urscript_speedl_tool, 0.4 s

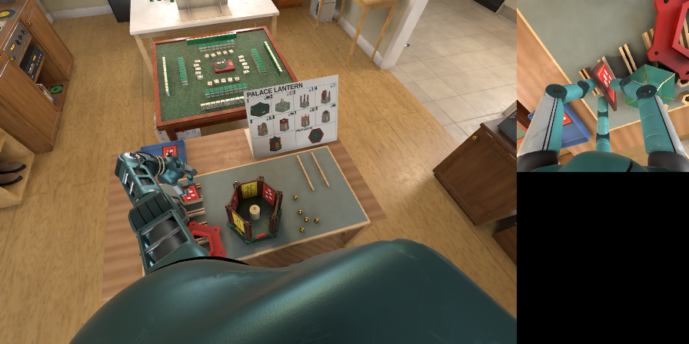R -271 764 434, 17 98 5, -68 15 -71, 26, tips 0 -21 153, 18 10 153, -18 10 153. Base. Head -37 57. Camera 893, 0 84 54, 100 0 0

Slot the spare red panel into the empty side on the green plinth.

speedl(in_tool([0.000, 0.000, 0.000, 0.00, 0.00, 0.00]), a=5)
rq_move(238)
set_thumb([0.000, 0.017, 0.000])
set_index([-0.018, -0.011, 0.000])
set_middle([0.015, -0.010, 0.000])
set_base([0.000, 0.000, 0.000])
set_head([0.00, 0.00])
